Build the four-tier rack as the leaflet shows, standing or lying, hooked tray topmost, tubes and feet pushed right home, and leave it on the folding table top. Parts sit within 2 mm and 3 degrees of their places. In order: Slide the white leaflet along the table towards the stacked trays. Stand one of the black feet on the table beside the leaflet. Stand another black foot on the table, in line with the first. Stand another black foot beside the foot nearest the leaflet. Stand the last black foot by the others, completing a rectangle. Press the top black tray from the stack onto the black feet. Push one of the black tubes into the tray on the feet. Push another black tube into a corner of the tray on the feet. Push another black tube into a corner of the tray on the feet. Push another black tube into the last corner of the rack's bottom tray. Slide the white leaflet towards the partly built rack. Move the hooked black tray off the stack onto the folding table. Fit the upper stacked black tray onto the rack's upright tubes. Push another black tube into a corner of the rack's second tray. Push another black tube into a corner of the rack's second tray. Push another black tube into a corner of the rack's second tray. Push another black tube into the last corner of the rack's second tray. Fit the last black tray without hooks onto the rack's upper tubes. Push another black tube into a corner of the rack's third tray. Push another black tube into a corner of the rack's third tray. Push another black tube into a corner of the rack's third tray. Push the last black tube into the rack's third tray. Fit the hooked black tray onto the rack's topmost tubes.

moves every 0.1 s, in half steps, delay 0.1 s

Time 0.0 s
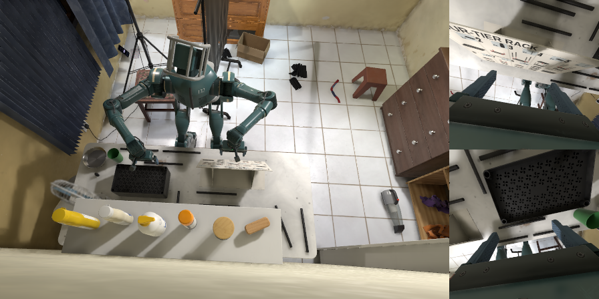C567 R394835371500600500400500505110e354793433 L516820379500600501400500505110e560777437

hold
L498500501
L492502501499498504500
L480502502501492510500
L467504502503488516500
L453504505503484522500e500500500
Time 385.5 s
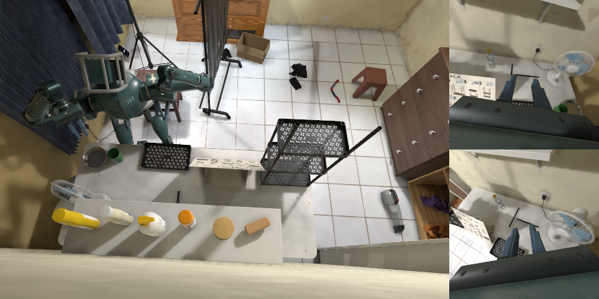C567 R352745367538570439415500447022e281762401 L428764400487553416401500516032e476791474

hold
R501506497503506497500 L499506498499506492500
R504514494506514494500 L499512496499514484500
R507528489510518492500 L497524490499520477500
R512540486512520492500 L497534484498524473500
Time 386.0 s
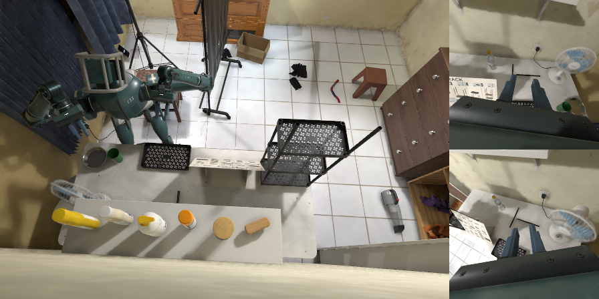C567 R352746366537570439413504452022e281762401 L427765400486553417402506521032e477791474

R513546481513522489500 L496540480497526472500
R515552480513522489500 L496544480497526472500
R517554480513522489500 L497546478497524472500
R516556478513522489500 L498548475499524471500
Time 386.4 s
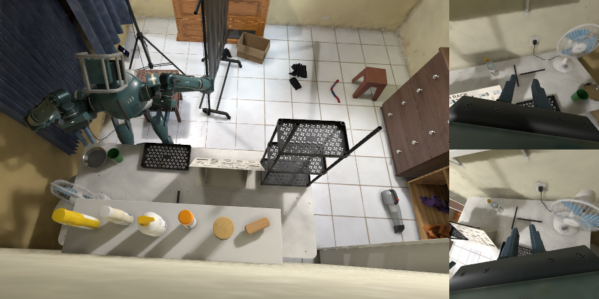C567 R355756363532573440407514467022e282765397 L427773396482555419412527538032e478796474

R516558478511522490500e501516485 L498550473500526473500
R518558477511524490500 L497552472498526473500
R518560477513522489500 L499552471497524472500
R518562477513522489500 L498552469497524472500
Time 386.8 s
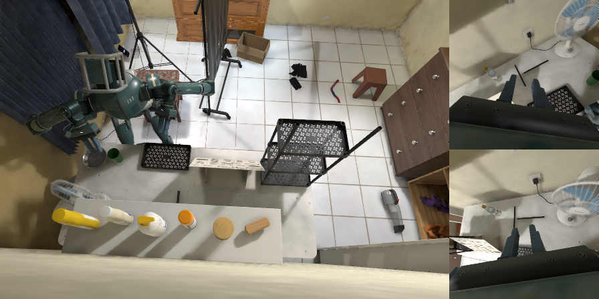C567 R359769358528576442404524486022e282769393 L426784390478558421428545553032e479801473

R518560477513522489500 L498552467497526472500e500510494
R520560477513522489500 L500554466499526471500
R520562477511522490500 L501554466497524472500
R520564477511522490500e510520484 L498556463497524472500
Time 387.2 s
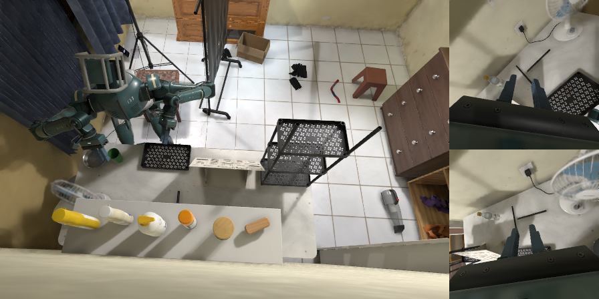C567 R363782352525580446406533505022e285775389 L426796383477561424452560564032e480804471

R520564477513522489500 L498554463497526472500
R520562477513522489500 L500554462498524473500
R519564475511522490500 L502556461498524473500
R518564477511522490500 L501554460497524472500
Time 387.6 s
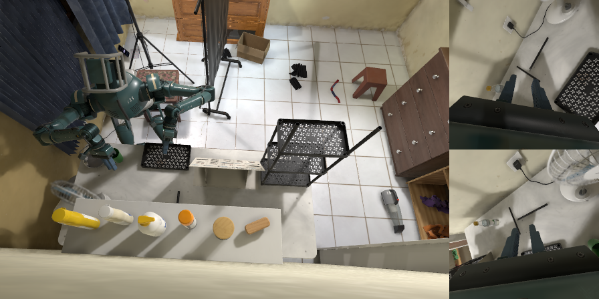C567 R367797347523583449411539524022e287780385 L425809375477565427478569569032e479807467

R520564477513522489500 L501554458499524471500
R520564477513522489500 L503556457497526472500
R520564477511522490500e515524489 L503558457497526472500
R520566477511522490500 L505556456497524472500
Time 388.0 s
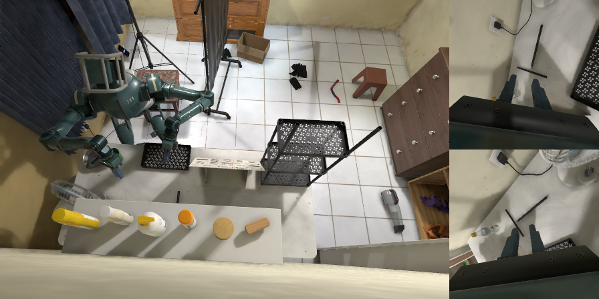C567 R372811342521586454420543543022e291787381 L426821365477568431508572569032e478810461

R520566477513522489500 L504556454497524472500
R520564477513522489500 L503554453497524472500e487508466
R520564477511522490500 L503556453497524472500e484504465
R522564476511522490500 L503556453497524472500
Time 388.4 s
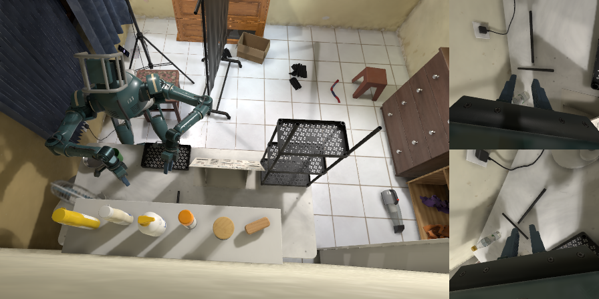C567 R376826336521589459433543560022e295794379 L427833355480572433536569563032e475813453

R520564477513522489500 L505556452497524472500
R520564479513522489500e521528493 L505556452497526472500
R520566479511522490500 L505556450497526472500
R520564479511522490500 L507556449497524472500
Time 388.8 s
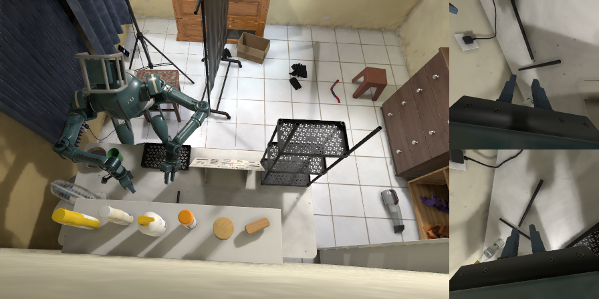C567 R380840331521591464448541575022e300801377 L427846344483574435562559552032e471816445

R520566477513522489500 L506556448497524472500
R520564477511522488500 L506556448497524472500
R520566479511522488500 L506556448497524472500
R521566481511522490500 L507556449497524472500
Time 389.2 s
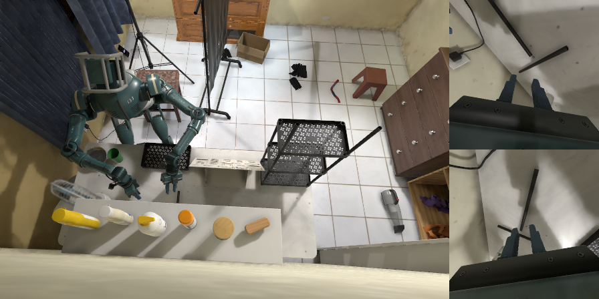C567 R385855326523592469465537586022e306810376 L429859333488576436582544537032e465820436

R519564481513522489500 L507556449497524472500
R519562481513522489500 L507556449497526472500
R518564479511522490500e533532510 L507558449497526472500
R517562482511522490500e535532512 L507554451496524474500
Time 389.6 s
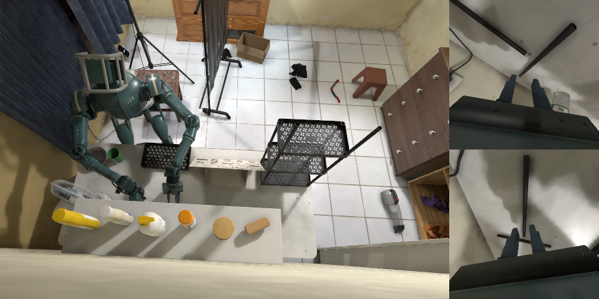C567 R389869321526593474483530594022e313819377 L430871321492577437595525519032e456824427

R514556485511522490500e532532513 L505550458496522474500
R511550490510518491500e525530511 L504546467497520478500
R508536493506514494500e520520508 L503534478499514484500
R503522497505510496500 L503522489498508488500
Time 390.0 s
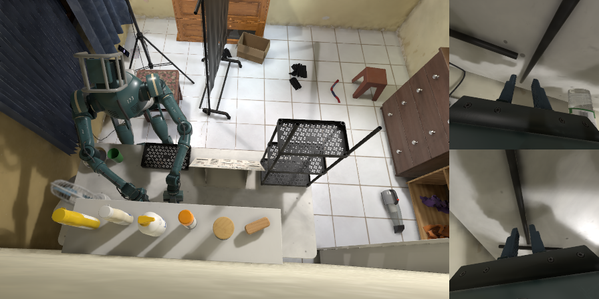C567 R392882318529593478500523597022e320826379 L431883312496577436600506502032e445830420

R502510499 L501512496498506492500
R500506500
R500502500500500500500
L500500500
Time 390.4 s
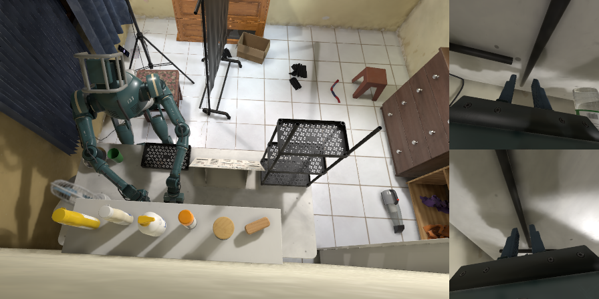C567 R393885318530593479505521598022e322828380 L432886310498576436600500497032e443831419

R500500500
hold
hold
R496516493 L504512494
R493530485500502500500 L508526491
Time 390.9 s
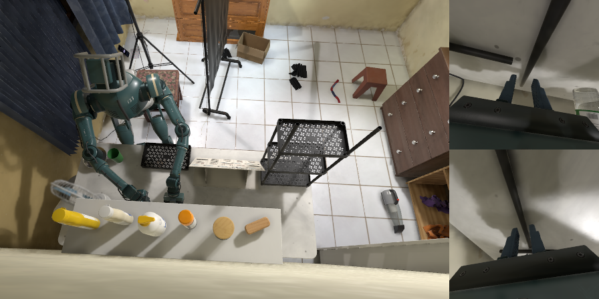C567 R393885317530593479505521598022e322828380 L432886310498576435600500497032e443831419

R494534489 L506532494
R499526496 L504526499
R500520500 L500520500
R502514499 L498514501
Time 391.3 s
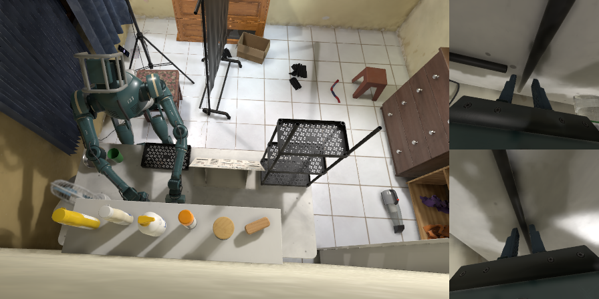C567 R392892316530593479506520598022e325831381 L433892309498576436600500497032e440835418

R499506498 L500506500
hold
hold
R500500500500500500478 L500502500500500500468
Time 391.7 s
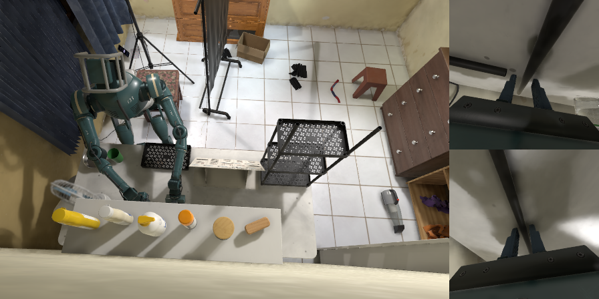C567 R392893316530593479506520598022e326832382 L433893309498576435600500497032e439836418

hold
L500502500
hold
hold
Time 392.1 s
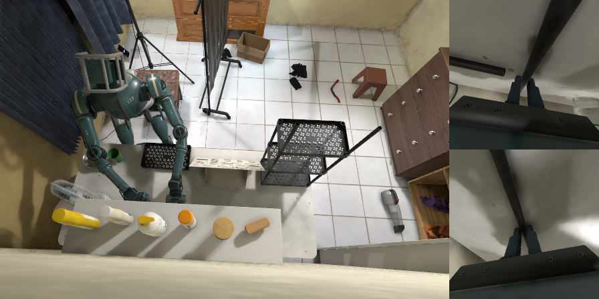C567 R392893316530593479506520598013e325832382 L434893309498576435600500497014e439836418

hold
L500500500
R500490500 L500492500
R500482500 L500482500
R499484498
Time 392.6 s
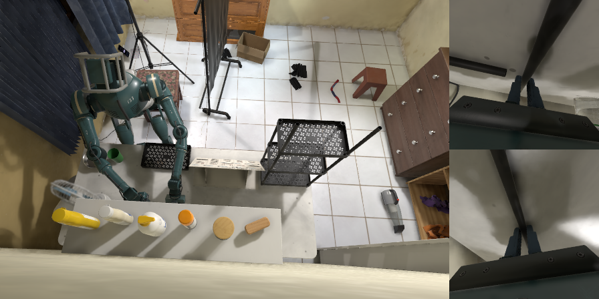C567 R392893316530593479506520598013e325831382 L433893309498576435600500497013e439836418

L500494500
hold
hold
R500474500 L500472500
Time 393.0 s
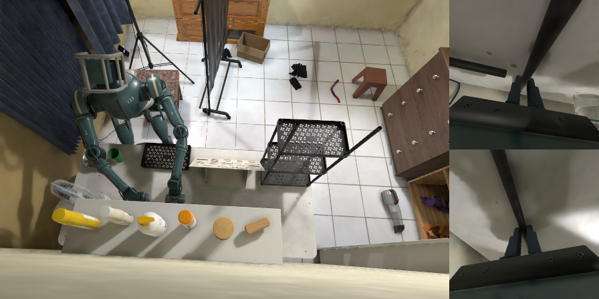C567 R392891315530593479506520598013e325830381 L433891309498576435600500497013e440835418

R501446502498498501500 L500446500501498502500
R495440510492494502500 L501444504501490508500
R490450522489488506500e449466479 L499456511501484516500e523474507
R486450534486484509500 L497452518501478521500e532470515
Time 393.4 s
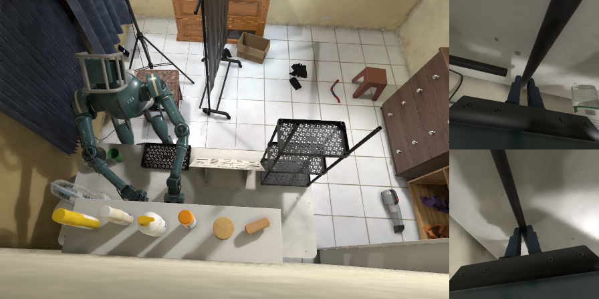C567 R391882316529593477504523597013e320826379 L433882310498576436600503500014e443830419

R483440544483482512500 L497442524502474525500e537468522
R480434549481480513500 L495434529502474527500e537468522
R480434549483480512500 L496432533502474527500e538466527
R480432549482480510500 L497430535500474525500
